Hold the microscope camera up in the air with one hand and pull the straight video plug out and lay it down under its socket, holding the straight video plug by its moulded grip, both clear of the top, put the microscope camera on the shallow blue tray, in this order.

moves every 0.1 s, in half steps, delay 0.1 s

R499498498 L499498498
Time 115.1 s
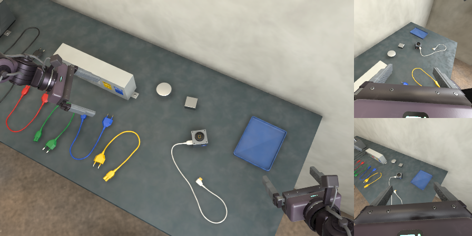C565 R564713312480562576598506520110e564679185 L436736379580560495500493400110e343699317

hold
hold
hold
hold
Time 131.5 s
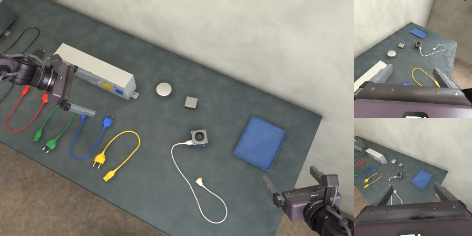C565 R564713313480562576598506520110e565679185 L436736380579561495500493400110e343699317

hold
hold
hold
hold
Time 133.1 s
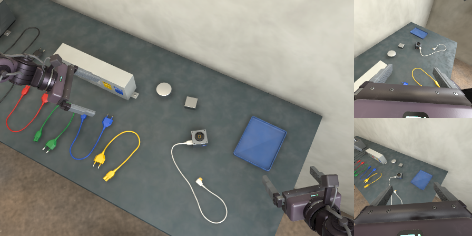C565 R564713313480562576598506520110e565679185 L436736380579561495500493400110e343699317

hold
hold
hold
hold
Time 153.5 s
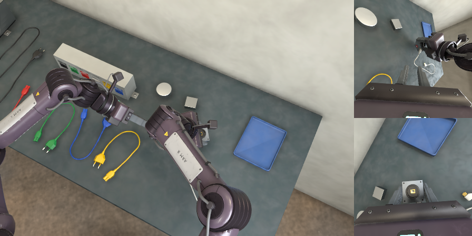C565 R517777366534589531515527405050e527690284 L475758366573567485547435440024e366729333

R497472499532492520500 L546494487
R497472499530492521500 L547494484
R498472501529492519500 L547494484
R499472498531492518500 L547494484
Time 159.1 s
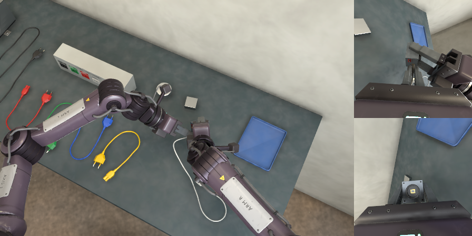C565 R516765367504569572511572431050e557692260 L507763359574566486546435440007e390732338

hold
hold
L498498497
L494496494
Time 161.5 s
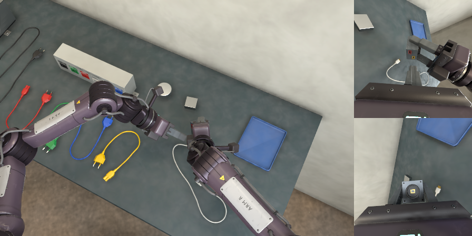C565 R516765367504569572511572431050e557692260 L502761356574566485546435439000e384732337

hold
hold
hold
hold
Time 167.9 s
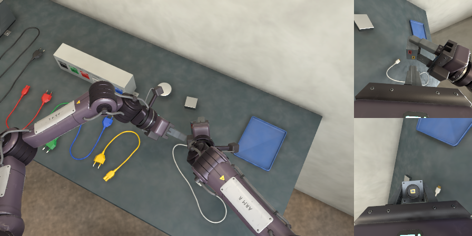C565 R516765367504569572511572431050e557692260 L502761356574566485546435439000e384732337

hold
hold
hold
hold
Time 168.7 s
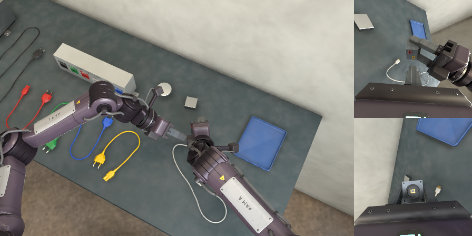C565 R516765367504569572511572431050e557692260 L502761356574566485546435439000e384732337

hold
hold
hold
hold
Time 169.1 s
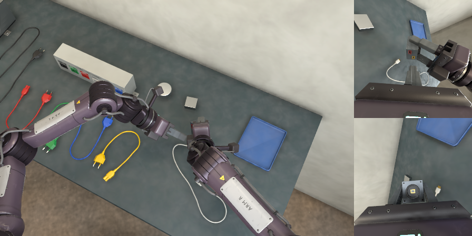C565 R516765367504569572511572431050e557692260 L502761356574566485546435439000e384732337

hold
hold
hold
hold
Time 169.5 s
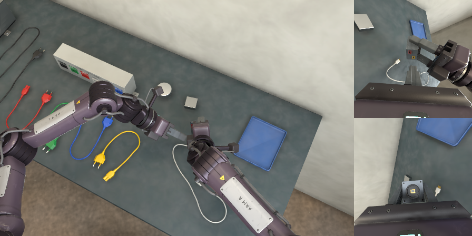C565 R516765367504569572511572431050e557692260 L502761356574566485546435439000e384732337

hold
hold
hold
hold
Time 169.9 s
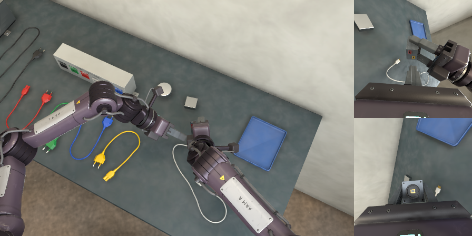C565 R516765367504569572511572431050e557692260 L502761356574566485546435439000e384732337

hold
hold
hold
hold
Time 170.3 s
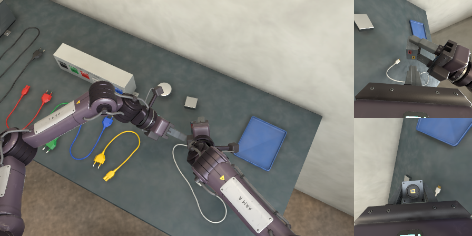C565 R516765367504569572511572431050e557692260 L502761356574566485546435439000e384732337

L497502499504504500500
L496508498511508498532
L496516500518514495500
L496522500525518494500
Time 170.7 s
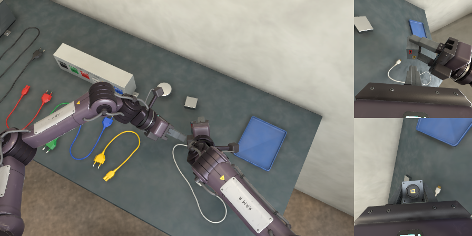C565 R516765367504569572511572431050e557692260 L501763356574566486541440432000e383733337

L499524503526520493500
L503526501528522492500
L506524501528522492500
L507524503528522492500
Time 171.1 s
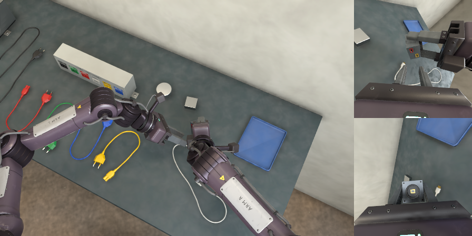C565 R516765367504569572511572431050e557692260 L501768357575564487527452417032e382734336

L508524502526522493500
L508524502526522493500
L510522501528520492500
L512524500529520493500
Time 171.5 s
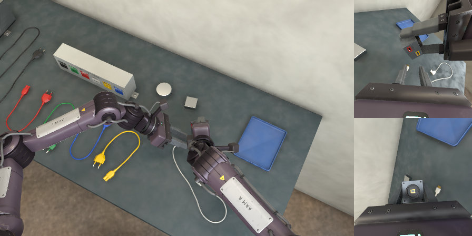C565 R516765367504569572511572431050e557692260 L504774358577563487509469405032e382735336

L512522500529522493500
L512522500526522493500
L512524500525520494500
L513526499522516493500
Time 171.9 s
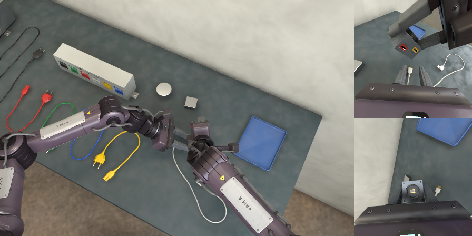C565 R516765367504569572511572431050e557692260 L507780359578561487490492401032e384736336

L513528499516510495500
L513528499508506497500
L509520499
L505510497
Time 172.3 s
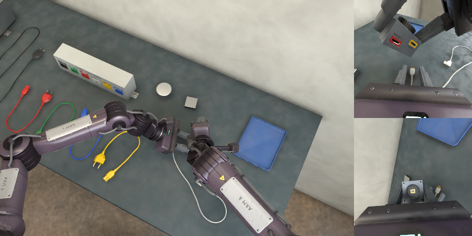C565 R516765367504569572511572431050e557692260 L510786359579560487484500401032e386738336

hold
L499500498
L499498498500500500468
L499498498
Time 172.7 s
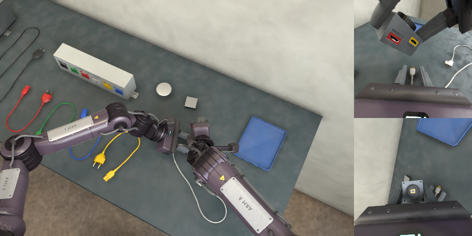C565 R516765367504569572511572431050e557692260 L510787359579560487484500401032e386738335

hold
hold
hold
hold
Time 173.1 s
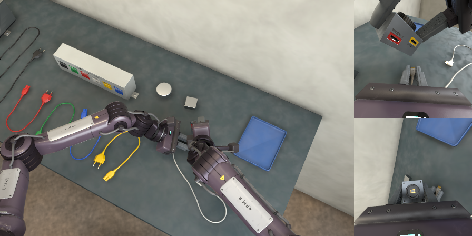C565 R516765367504569572511572431050e557692260 L510787359579560487484500401014e386738335

hold
hold
hold
L497492499500498500500
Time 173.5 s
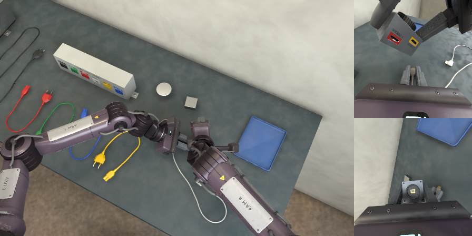C565 R516765367504569572511572431050e557692260 L510787359579560487484500401014e386738335

L494482499500496500500
L487474499501494502500
L483474499501492502500
L486490497500490500500
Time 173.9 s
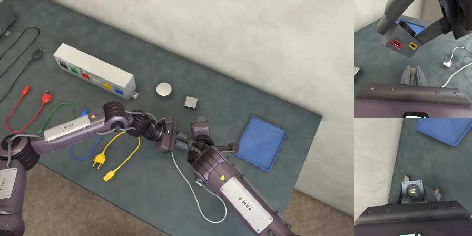C565 R516765367504569572511572431050e557692260 L508782359579561491489500401014e383737335

L489510498500490500500
L494520499500494500500
L499520498500496500500
L501512497
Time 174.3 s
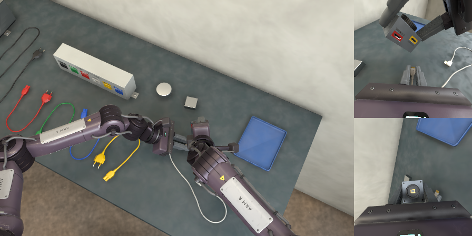C565 R516765367504569572511572431050e557692260 L506785359579561495494500400014e381739334

L501506497500498500518
hold
hold
hold
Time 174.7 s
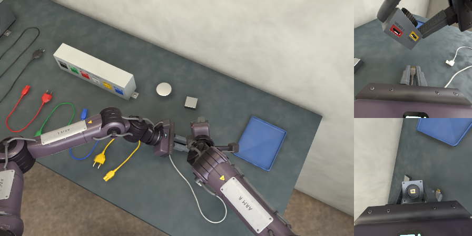C565 R516765367504569572511572431050e557692260 L507787359579561496495500400014e381740334

hold
hold
hold
hold
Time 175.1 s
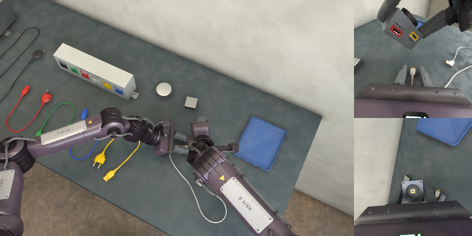C565 R516765367504569572511572431050e557692260 L507787359579561496495500400032e381740334

hold
hold
hold
hold
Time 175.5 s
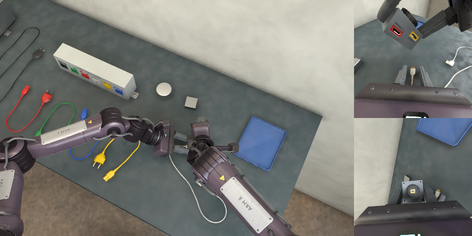C565 R516765367504569572511572431050e557692260 L507787359579561496495500400032e381740334

hold
hold
hold
hold
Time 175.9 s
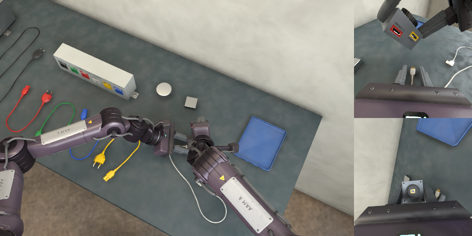C565 R516765367504569572511572431050e557692260 L507787359579561496495500400032e381740334

hold
hold
hold
hold
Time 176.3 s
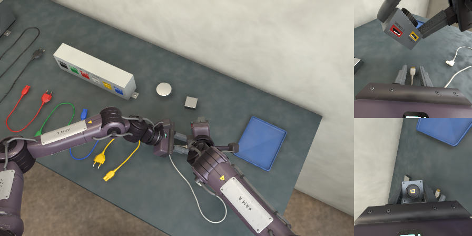C565 R516765367504569572511572431050e557692260 L507787359579561496495500400032e381740334

hold
hold
hold
hold
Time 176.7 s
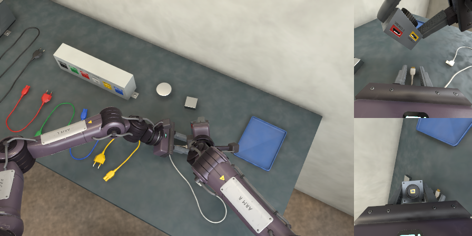C565 R516765367504569572511572431050e557692260 L507787359579561496495500400032e381740334

hold
R512498497495500496500 L492492498
R526500495490500492500 L483482499
R544502495481502486500 L466466503
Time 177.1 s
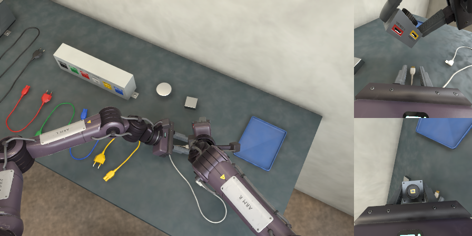C565 R519766367506571570513569428050e556691260 L505785359580561496495500400032e379739334

R559504493475502480500 L451452505
R567502493473502480500 L438442507
R568504492473502480500 L432440508
R568506492471502478500e464484533 L428440511
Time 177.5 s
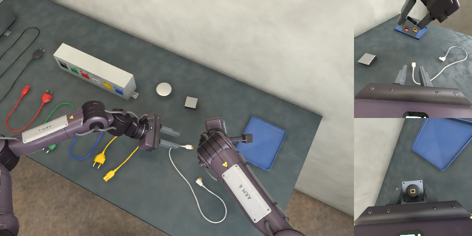C565 R531767366516581556520553417050e553689263 L494775361580560496496500400032e371735333

R568508492471502478500e459486536 L430444509
R568508492471502478500 L445458507
R570512491471502478500 L466472503
R568516492473502480500 L486486500
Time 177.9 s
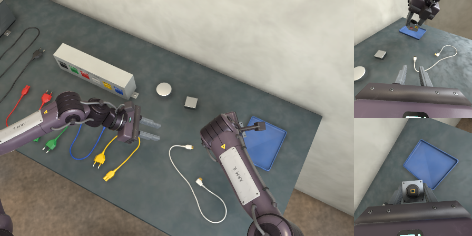C565 R548770364533588534526526407050e544686272 L480764363580560496495500400032e359728329

R566520491473502480500
R564526492475502480500
R559532493479502482500
R550540492485500488500
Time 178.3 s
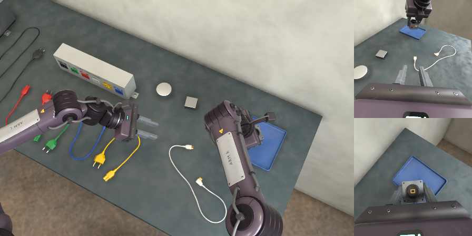C565 R561775363545588518527506404050e536690279 L479764363580560496495500400032e358728329

R536544493493500493500e490552521
R523536495
R511526495 L501498497
R504514495
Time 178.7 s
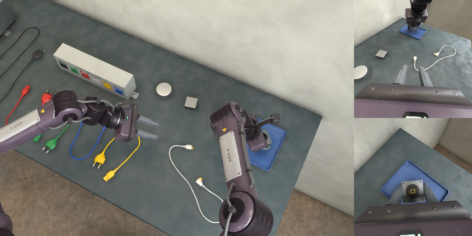C565 R568784363549586513527499404050e534700283 L479764363579561496495500400032e358728329

R501508497
hold
hold
hold
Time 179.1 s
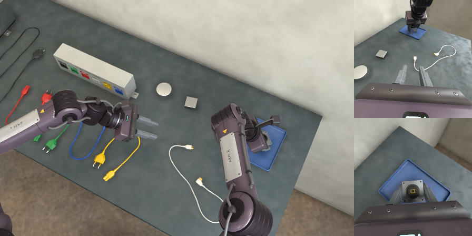C565 R568786363549586513527500404050e534701284 L479764363580560496495500400032e358728329

hold
hold
R500498496500500500522
hold
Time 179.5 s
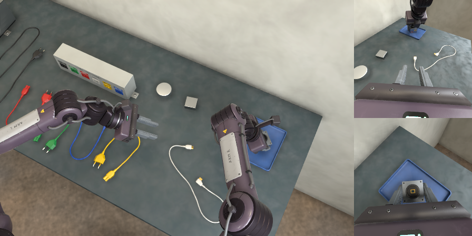C565 R568786363548586513527500404050e534701284 L479764363580560496495500400032e358728329

hold
hold
hold
hold
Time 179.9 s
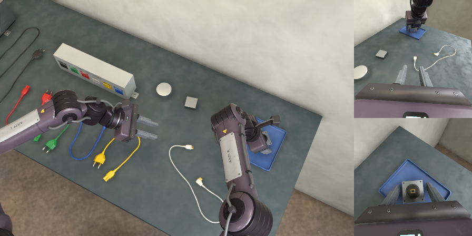C565 R568786363549586513527500404072e534701283 L479764363580560496495500400032e358728329

hold
R498486497
R494468494
R485440491
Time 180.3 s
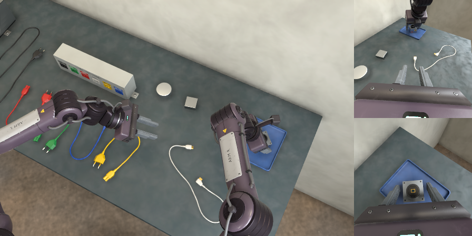C565 R568782363549586513527500404072e534699283 L479764363580560496495500400032e358728329

R474416488
R465404487
R464404485
R471424488
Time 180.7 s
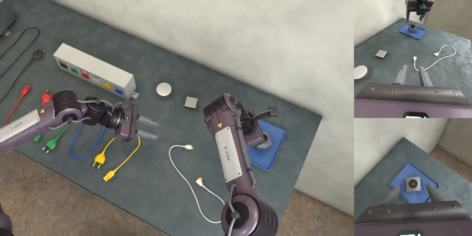C565 R562765361549586513527500404072e534690280 L479764363580560496495500400032e358728329

R480450491
R491476494
hold
hold
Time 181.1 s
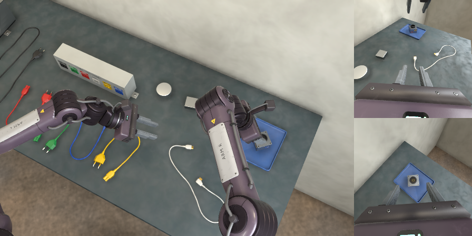C565 R558756360549586513527500404072e532684279 L479764363580560496495500400032e359728329

R501500497
hold
hold
hold
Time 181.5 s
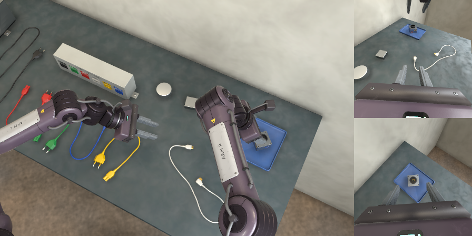C565 R558756360549586513527499404072e532684279 L479764363580560496495500400032e358728329

hold
hold
hold
hold
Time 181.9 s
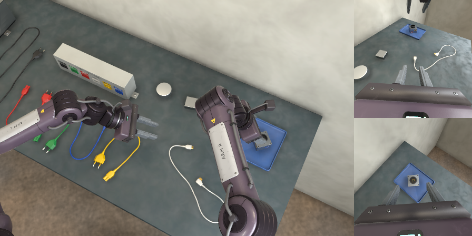C565 R558756360549586513527499404072e532684279 L479764363580560496495500400032e358728329

hold
hold
hold
hold
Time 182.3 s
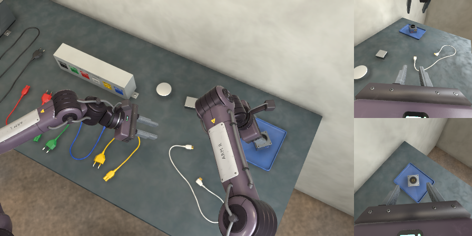C565 R558756360549586513527499404072e532684279 L479764363580560496495500400032e358728329

hold
hold
hold
hold
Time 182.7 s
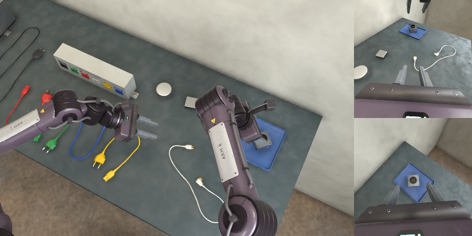C565 R558756360549586513527499404072e532684279 L479764363580560496495500400032e358728329

hold
hold
hold
hold
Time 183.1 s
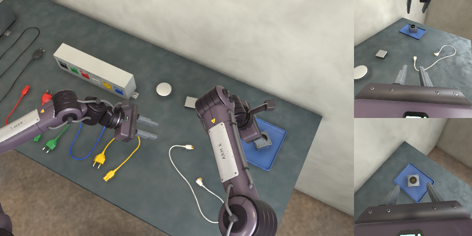C565 R558756360549586513527500404072e532684279 L479764363580560496495500400032e358728329

done
